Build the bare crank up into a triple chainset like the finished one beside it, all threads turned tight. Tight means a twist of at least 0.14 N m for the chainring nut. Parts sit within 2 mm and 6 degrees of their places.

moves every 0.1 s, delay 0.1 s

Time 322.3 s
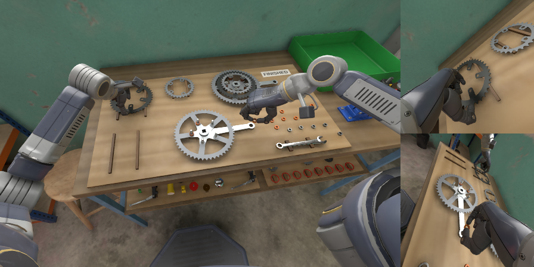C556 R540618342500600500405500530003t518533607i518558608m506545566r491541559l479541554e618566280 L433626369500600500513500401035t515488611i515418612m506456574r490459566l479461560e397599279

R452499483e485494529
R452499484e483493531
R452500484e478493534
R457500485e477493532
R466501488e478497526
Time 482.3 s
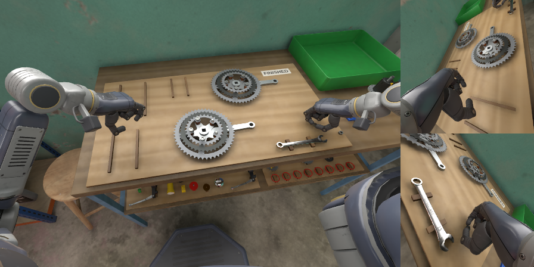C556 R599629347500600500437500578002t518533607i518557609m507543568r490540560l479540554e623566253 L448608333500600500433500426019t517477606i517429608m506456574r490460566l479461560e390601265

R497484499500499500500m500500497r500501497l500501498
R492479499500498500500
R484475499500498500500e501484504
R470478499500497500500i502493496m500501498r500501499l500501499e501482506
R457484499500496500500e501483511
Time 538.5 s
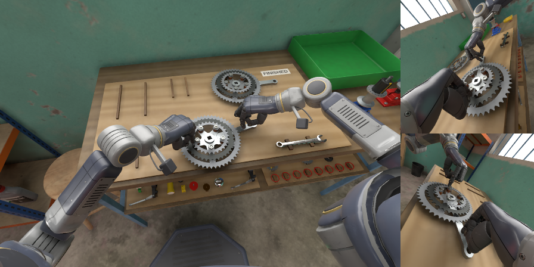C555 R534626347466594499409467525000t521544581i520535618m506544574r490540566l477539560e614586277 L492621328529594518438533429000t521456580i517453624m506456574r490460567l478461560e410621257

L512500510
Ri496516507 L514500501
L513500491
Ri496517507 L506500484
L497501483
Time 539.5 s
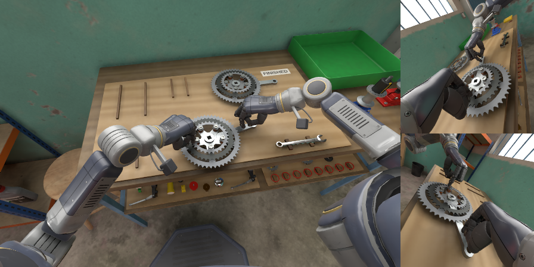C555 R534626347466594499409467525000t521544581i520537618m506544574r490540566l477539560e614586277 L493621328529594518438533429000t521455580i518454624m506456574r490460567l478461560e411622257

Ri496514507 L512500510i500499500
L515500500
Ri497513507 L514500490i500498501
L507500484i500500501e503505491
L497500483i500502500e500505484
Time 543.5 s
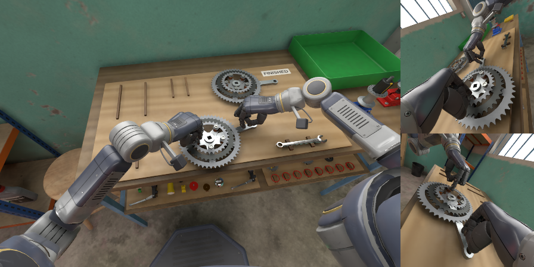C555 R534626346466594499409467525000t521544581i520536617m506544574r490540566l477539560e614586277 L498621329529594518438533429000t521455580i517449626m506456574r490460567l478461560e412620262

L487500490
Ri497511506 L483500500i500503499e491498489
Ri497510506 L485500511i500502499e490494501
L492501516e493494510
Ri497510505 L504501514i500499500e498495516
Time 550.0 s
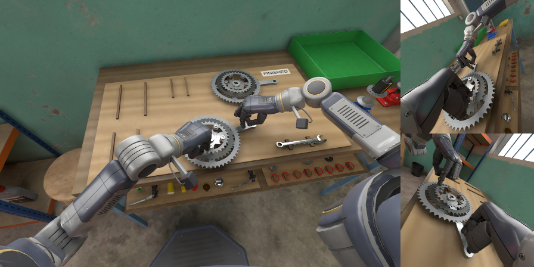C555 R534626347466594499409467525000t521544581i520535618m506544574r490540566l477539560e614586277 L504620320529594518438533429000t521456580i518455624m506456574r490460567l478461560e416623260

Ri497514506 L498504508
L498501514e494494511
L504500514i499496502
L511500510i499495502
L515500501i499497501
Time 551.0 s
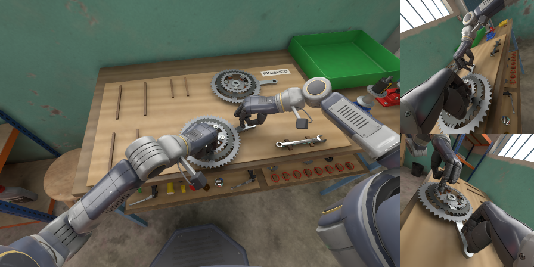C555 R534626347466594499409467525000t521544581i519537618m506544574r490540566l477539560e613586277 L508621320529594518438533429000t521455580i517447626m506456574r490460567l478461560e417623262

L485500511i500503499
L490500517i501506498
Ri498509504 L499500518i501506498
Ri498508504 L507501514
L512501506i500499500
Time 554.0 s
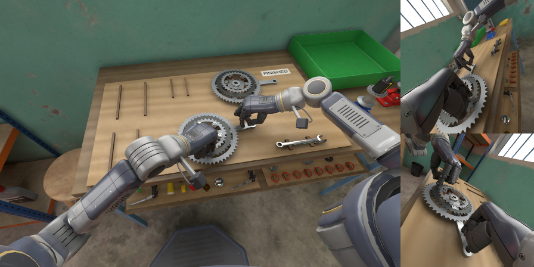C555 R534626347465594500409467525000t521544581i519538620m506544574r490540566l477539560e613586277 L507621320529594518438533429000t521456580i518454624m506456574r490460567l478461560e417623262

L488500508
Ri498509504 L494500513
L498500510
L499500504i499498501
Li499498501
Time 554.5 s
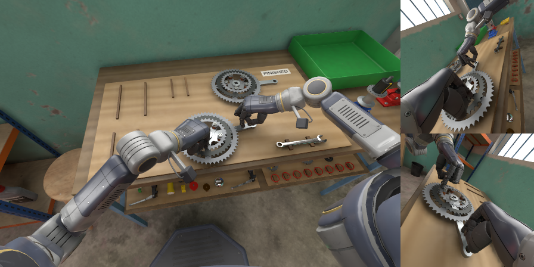C555 R534626347465594500409467525000t521544581i519538619m506544574r490540566l477539560e614586277 L503621323529594518437533429000t521456580i518456623m506456574r490460567l478461560e415622261

Li499497501
Li499495502
L500497501
L499494501
L498491499i499493502
L496490497
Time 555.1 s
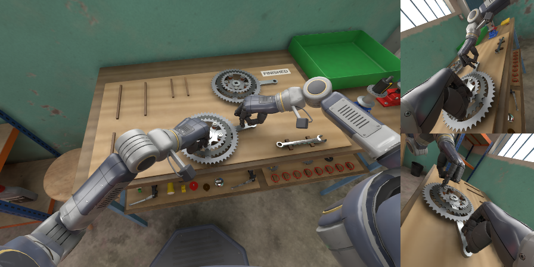C555 R534626347465594500409467525000t521544581i519538619m506544574r490540566l477539560e614586277 L503619324529594518438533429000t521456580i518455624m506456574r490460567l478461560e415622262

L496494497i499496501
Ri498508504 L497499498i500501500
L498501499
Li501503499
hold
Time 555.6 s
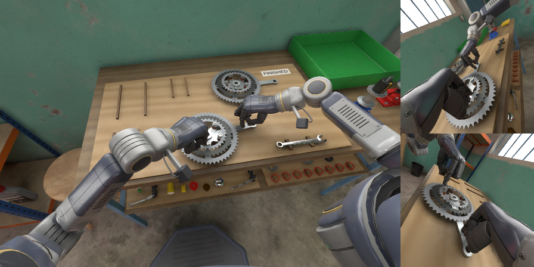C555 R534626347465594500409467525000t521544581i519538619m506544574r490540566l477539560e614586277 L501617322529594518438533429000t521455580i517451625m506456574r490460567l478461560e414621262

Li500501500
hold
Li500501500
Ri498509504 Li499500500
Li500499500
Li500499500
hold
L500504500
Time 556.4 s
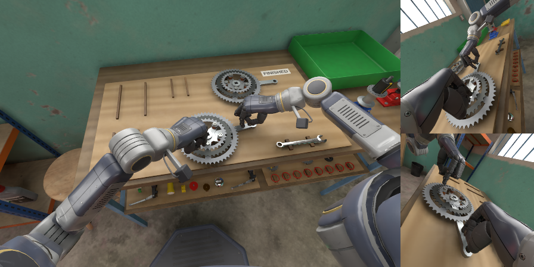C555 R534626347465594500409467525000t521544581i519538619m506544574r490540566l477539560e614586277 L501617322529594518438533429000t521456580i517453624m506456574r490460567l478461560e414621262

L500508501i500498501
L500508501
Ri498508504 L500506501
L498503507e496497503
L497501514e494494511
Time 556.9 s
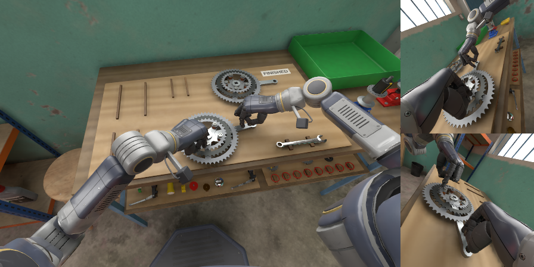C555 R534626347465594500409467525000t521544581i519538619m506544574r490540566l477539560e614586277 L501620323529594518438533429000t521456580i518452625m506456574r490460567l478461560e414623260

L503500515e498494515
L512500511
L515500501
L514500491
L506499485
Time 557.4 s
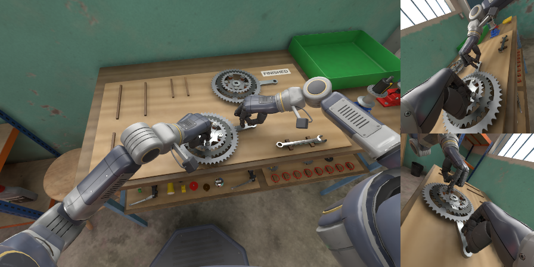C555 R534626347465594500409467525000t521544581i519537619m506544574r490540566l477539560e614586277 L505621328529594518438533429000t521455580i517451625m506456574r490460567l478461560e415620266

L496500484i500502499
L487500490i500504499
L482500499
L484500509
L491500516
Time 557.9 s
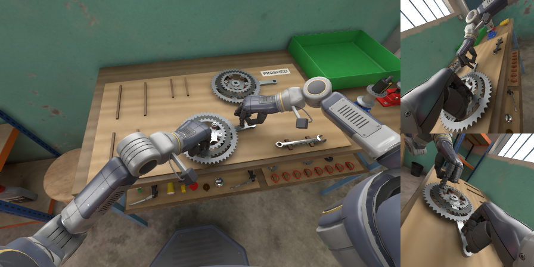C555 R534626347465594500409466525000t521544581i519538620m506544574r490540566l477539560e613586277 L502621323529594518438533429000t521455580i518454624m506456574r490460567l478461560e415623260

L503500515i500499500
Ri498509504 L512500510
L515500501i500499500
L514500492i500499500
L507500484i500501500e503504494
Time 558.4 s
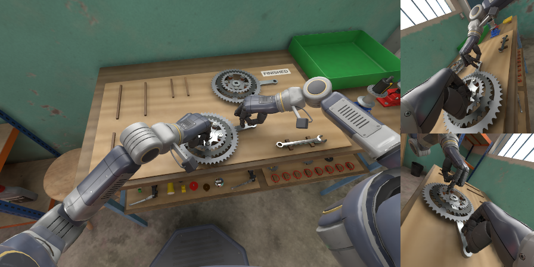C555 R534626347465594500409467525000t521544581i519537619m506544574r490540566l477539560e614586277 L504621328529594518438533429000t521455580i517452624m506456574r490460567l478461560e415620266

L498500482i500502500
L488500488i500503499
L482500498i501504499
L483500509i501505498
Ri499507503 L490501516
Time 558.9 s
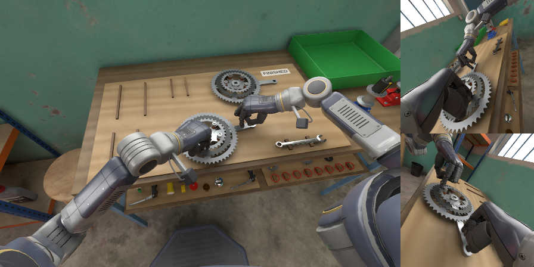C555 R534626347465594500409466525000t521544581i519539620m506544574r490540566l477539560e613586277 L502620323529594518437533429000t521456580i517453624m506456574r490460567l478461560e414622261

Ri499507503 L502501516
L512500511i499499501
Ri498507504 L515500501i499498501
L514500490i499497501
Ri499506504 L506500484
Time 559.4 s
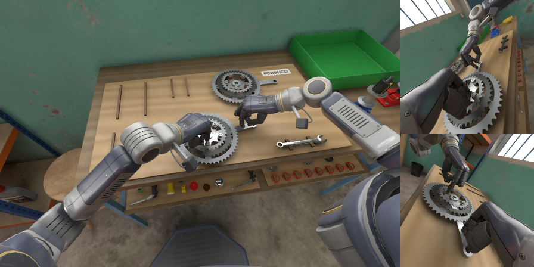C555 R534626347465594500409467525000t521544581i519538619m506544574r490540566l477539560e614586277 L505621328529594518438533429000t521455580i517452624m506456574r490460567l478461560e415620266

L497500483
L488500490e495503484
L482500498e491500488
Ri499506503 L483500509i501505499e491497497
L488500518i501504499e493494508
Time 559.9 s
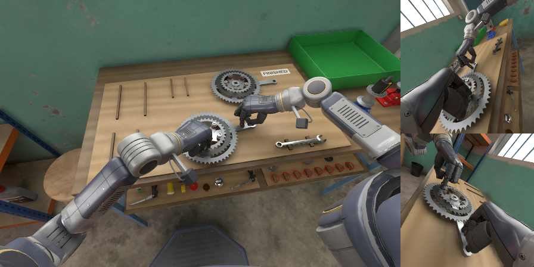C555 R534626347465594500409466525000t521544581i519539620m506544574r490540566l477539560e613586277 L503621322530594518437533430000t521455580i517451625m506456574r490460567l478461560e414623260

Ri498506503 L502501517i500502499e498494515
Ri498508503 L512501511i500499500
Ri498508503 L515500501
L515500491i499497502
Ri498510505 L509500483i500499501
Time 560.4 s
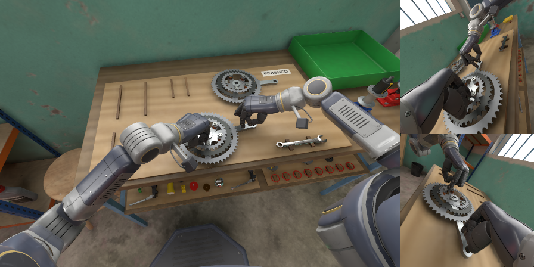C555 R534626347465594500409467525000t521544581i519537619m506544574r490540566l477539560e614586277 L504621329528594518438533429000t521455580i518455623m506456574r490460567l478461560e415620266

L499500481
L489500488i501504499
Ri498508504 L482500498
L484500509i500502499
Ri498507503 L489500516
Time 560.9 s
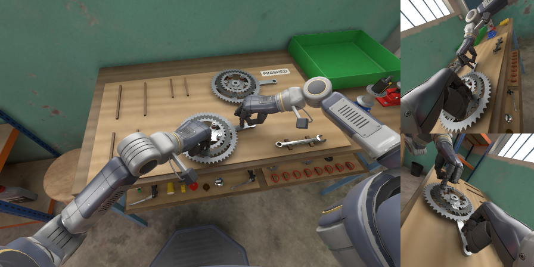C555 R534626347465594500409466525000t521544581i519539621m506544574r490540566l477539560e613586277 L503621323529594518437533429000t521455580i518452625m506456574r490460567l478461560e415623260

Ri498508503 L496500512i499499500
Ri498509504 Li499498501
Ri498510504 Li500499501
hold
Ri498510504
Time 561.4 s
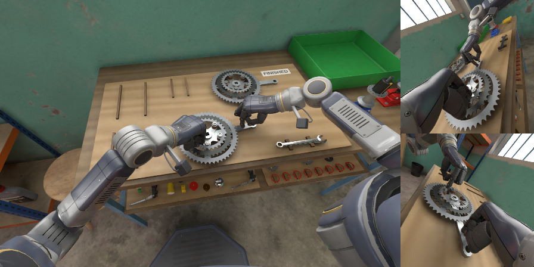C555 R534626347465594500409467525000t521544581i519538620m506544574r490540566l477539560e613586277 L500621327529594518438533429000t521455580i517452624m506456574r490460567l478461560e413621262

Li500499500
L503500502
L509500505
Ri498509504 L514501504
L516501496i499498501
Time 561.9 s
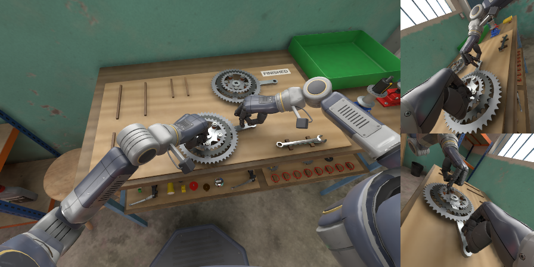C555 R534626347465594500409467525000t521544581i519538619m506544574r490540566l477539560e614586277 L503621329529594518438533429000t521456580i518455623m506456574r490460567l478461560e414621264

Ri498508504 L513500487e505503499
L503500481i500499500e502505489
L492500484e498506483
Ri498507504 L484500494e494503484
Ri498506503 L483500504i500502500
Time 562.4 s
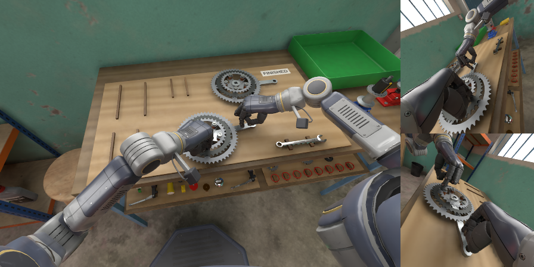C555 R534626347465594500409466525000t521544581i519539620m506544574r490540566l477539560e613586277 L504621322529594518438533429000t521455580i517450625m506456574r490460567l478461560e415622262

L487500514i499498501
L497500517i499498501
L508500514i500499500
Ri498507503 L515501507
L516500496i500501500
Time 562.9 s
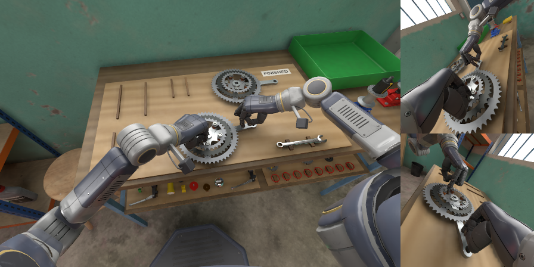C555 R534626347465594500409467525000t521544581i519537619m506544574r490540566l477539560e614586277 L503621328529594518438533429000t521455580i517453624m506456574r490460567l478461560e414621264

L512500487
L503500481i500503499
Ri498506503 L492500485i500502499
Ri499505503 L485500494i500503499
L484500503i500502499e490498494
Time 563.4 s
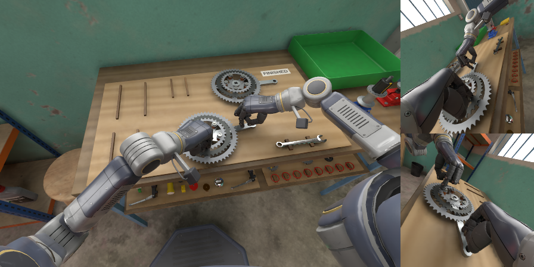C555 R534626347465594500409466525000t521544581i519539620m506544574r490540566l477539560e613586277 L504621322529594518438533429000t521455580i517453624m506456574r490460567l478461560e416623262

Ri499504502 L488500513i500501500e490494505
Ri499504502 L498500516i500501500e495493513
L509500514e502494517
Ri499504503 L515500506i500499500e506497515
L517500495i499496501e508501507
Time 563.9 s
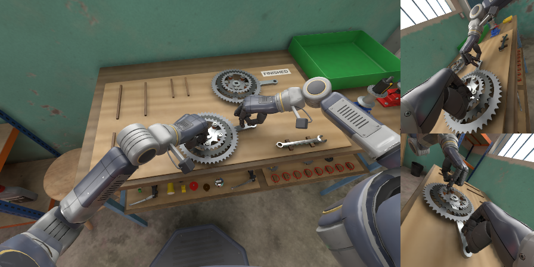C555 R534626347465594500409467525000t521544581i519537619m506544574r490540566l477539560e614586277 L503621329529594518438533429000t521456580i518455623m506456574r490460567l478461560e414620264

Ri499504503 L513500486i499497501e507505498
L504500481
L493500484
L484499493i500502499
Ri499504501 L484500503
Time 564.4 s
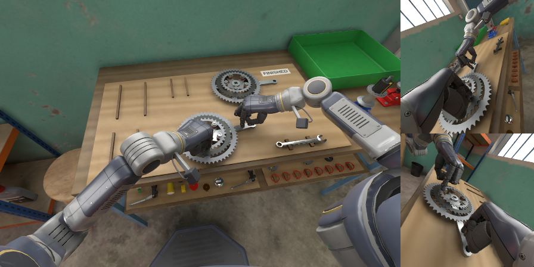C555 R534626347465594500409466525000t521544581i519538620m506544574r490540566l477539560e613586277 L504621322529594518438533429000t521455580i517451625m506456574r490460567l478461560e415622262

Ri499504502 L487500514i500501500
Ri499506502 L498500516i500501500
Ri498507503 L509500514i500498501
L515501506i500501500
Ri498508504 L516500495i500497501
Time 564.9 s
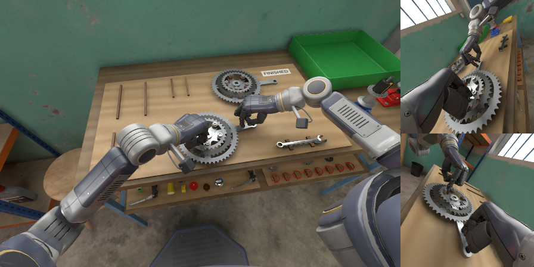C555 R534626347465594500409467525000t521544581i519537619m506544574r490540566l477539560e614586277 L503621329529594518438533429000t521455580i518454624m506456574r490460567l478461560e414620264

L512500487
Ri498507504 L503500482
L492500485
L485500494i500502499e493502485
L484500503i500502499e490497494
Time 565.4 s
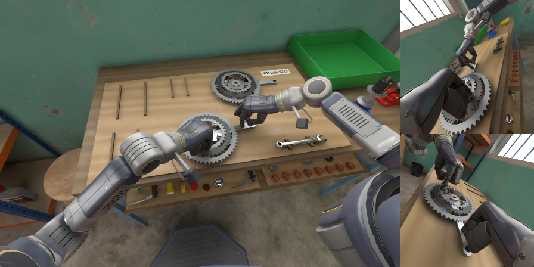C555 R534626347465594500409466525000t521544581i519538620m506544574r490540566l477539560e613586277 L504621322529594518438533429000t521455580i518451625m506456574r490460567l478461560e416623262

L488500514
L498500516i500502499
Ri498507503 L508500513i499499501
Ri498508503 L514500506
Ri498509504 L516500496i499498501
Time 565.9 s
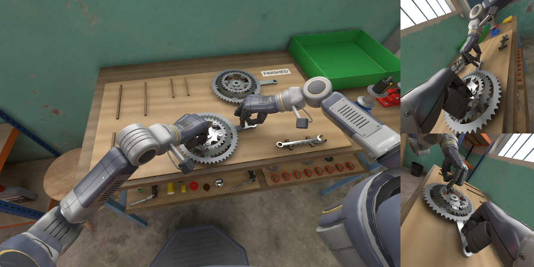C555 R534626347465594500409467525000t521544581i519537620m506544574r490540566l477539560e614586277 L503621328529594518438533429000t521455580i518457623m506456574r490460567l478461560e414620264

L514501487
L504501481i500501500
L496500484i500501500
L496500493i500501500
Li500501500
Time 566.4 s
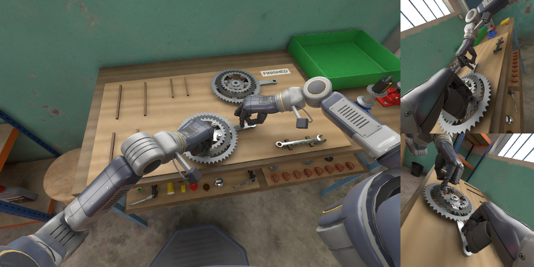C555 R534626347465594500409466525000t521544581i519539620m506544574r490540566l477539560e613586277 L505621323529594518438533429000t521455580i517451625m506456574r490460567l478461560e416623262

L500500500
hold
hold
Ri498509504 L491500501
L484500503
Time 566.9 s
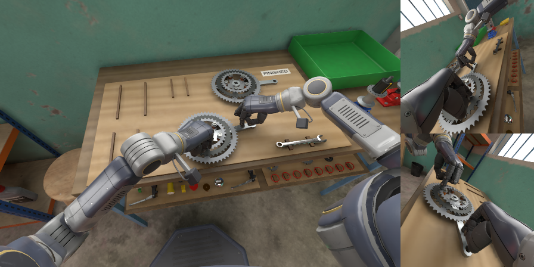C555 R534626347465594500409466525000t521544581i519538620m506544574r490540566l477539560e613586277 L505621322529594518438533429000t521455580i517452625m506456574r490460567l478461560e416623262

L486500509
L494500515
L505500515i500501500
L513501510i500499500e502494518
L516501500
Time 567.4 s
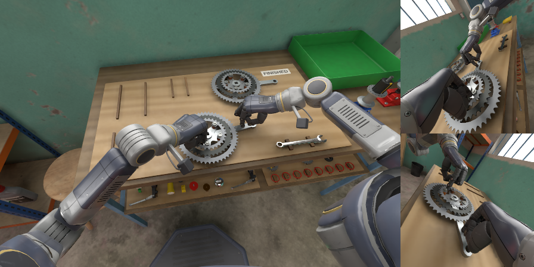C555 R534626347465594500409467525000t521544581i519538620m506544574r490540566l477539560e614586277 L502621328529594518438533429000t521456580i518456623m506456574r490460567l478461560e414621263

Ri498510504 L515500490
L508500482i500499501
L498501481
L494501489i500499500
Li499500500
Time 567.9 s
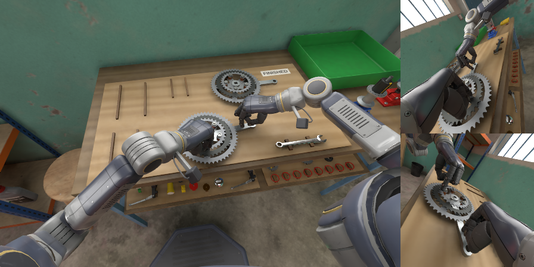C555 R534626347465594500409466525000t521544581i519540620m506544574r490540566l477539560e613586277 L505621323529594518438533429000t521455580i517452625m506456574r490460567l478461560e416622263

Ri498508504 Li500501500
Ri498508504
Ri498507504 L500499500i500501500
L500496500
L501492501
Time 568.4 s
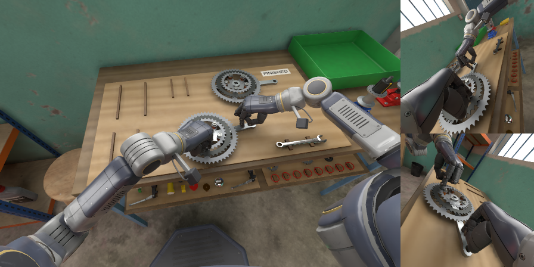C555 R534626347465594500409466525000t521544581i519538620m506544574r490540566l477539560e613586277 L505621322529594518438533429000t521455580i517452624m506456574r490460567l478461560e416623262

L504491506
L509492512
Ri498509503 L512495516
L512498517
Ri498510504 L508500512
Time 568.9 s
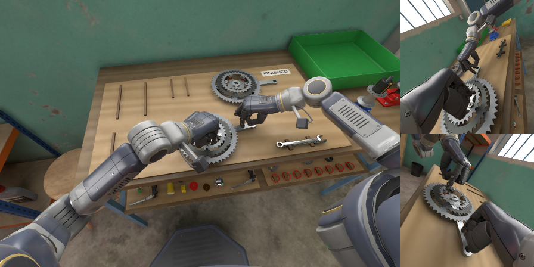C555 R534626347465594500409467525000t521544581i519538620m506544574r490540566l477539560e613586277 L509617328529594518437533429000t521455580i517453624m506456574r490460567l478461560e417619272

L504501506
L502501502
Ri498508504
hold
Ri498507503 L499500500
hold
Ri499507503
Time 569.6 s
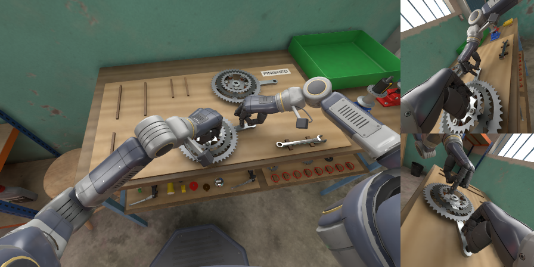C555 R534626347465594500409467525000t521544581i519539620m506544574r490540566l477539560e613586277 L512617330529594518438533429000t521455580i517453624m506456574r490460567l478461560e418617275

Ri499506503
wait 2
Ri499505503 L499504499
Ri499504503 L498508499
L499508499
Ri499504502 L499506501
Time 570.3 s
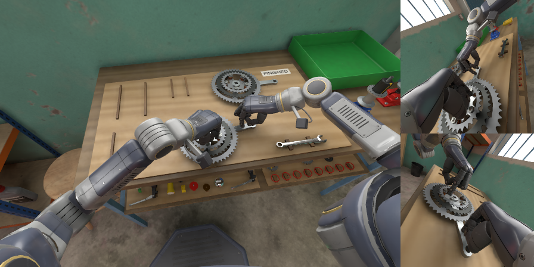C555 R534626347465594500409466525000t521544581i519538619m506544574r490540566l477539560e614586277 L511619330529594518438533429000t521455580i517453624m506456574r490460567l478461560e418618273

Ri499504502 L498503508
L498501514
L504500514
L512500509e504493515
Ri499505503 L515500499
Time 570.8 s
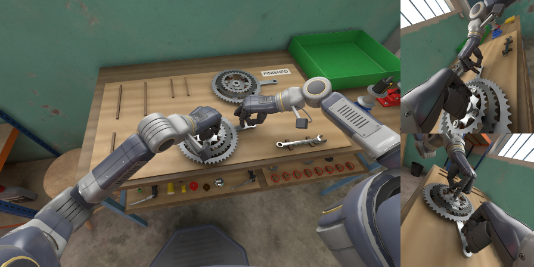C555 R534626347465594500409467525000t521544581i519537619m506544574r490540566l477539560e614586277 L512621335529594518438533429000t521456580i517453624m506456574r490460567l478461560e419617275

L514500490
L506500484
L497500482
Ri499506502 L487500489i501504499
Ri499506502 L482500499i501505499
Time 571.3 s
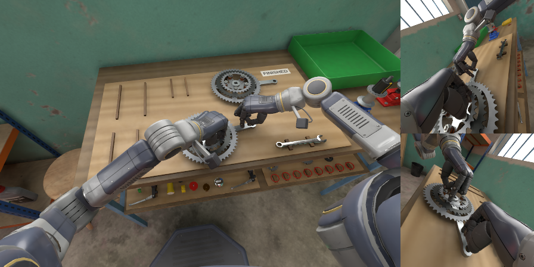C555 R534626347465594500409466525000t521544581i519538620m506544574r490540566l477539560e613586277 L515621330529594518437533429000t521455580i517451625m506456574r490460567l478461560e420618275

Ri499506502 L484500510
L492500516
L503500515i499499500
Ri499506503 L512500509
Ri499505503 L515499499
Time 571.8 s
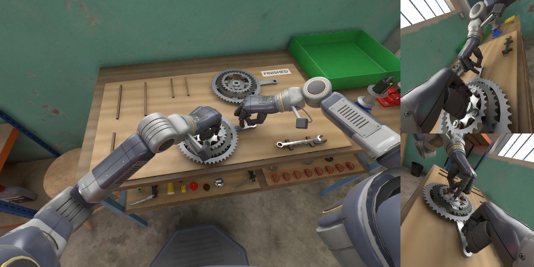C555 R534626347465594500409467525000t521544581i519538619m506544574r490540566l477539560e614586277 L512621335529594518438533429000t521455580i517454624m506456574r490460567l478461560e418617275

L514499490i500498501
Ri499504503 L506500483i500498501
L496500482e497506488
Ri499503502 L487500490i500503499e492504488
L483500499e490502490
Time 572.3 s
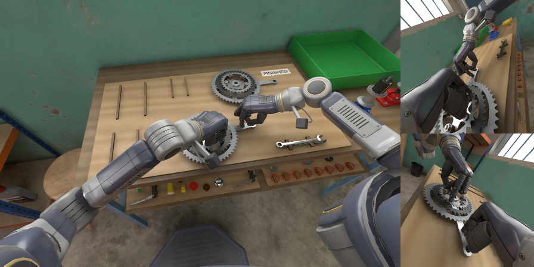C555 R534626347465594500409466525000t521544581i519538620m506544574r490540566l477539560e613586277 L515621330529594518437533429000t521455580i517446626m506456574r490460567l478461560e420618275

L484500511i500506498
Ri499503501 L489500519i500505498
L502501516i501504499
L512501510i500502500
Ri499505503 L516500499i500499501
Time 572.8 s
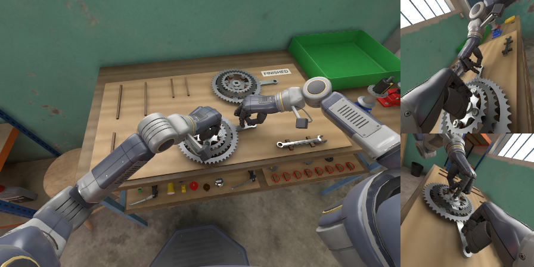C555 R534626347465594500409467525000t521544581i519537619m506544574r490540566l477539560e614586277 L512621335529594518438533429000t521455580i518455623m506456574r490460567l478461560e418617275

L514499490i499496501
L508499483i500498501
L497500482
L488501488i500502499
L483501498i500504499
